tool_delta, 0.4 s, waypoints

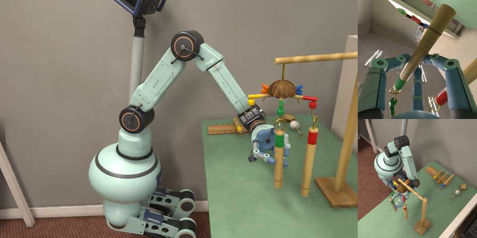R 249 430 614, 9 5 -99, 99 -8 8, 26, tips 0 -24 146, 17 10 145, -16 10 145. Base. Camera 641, -4 42 91, 100 9 0

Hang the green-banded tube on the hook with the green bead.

R517502494500500500485t500509497i500495499m501495499 B500500500
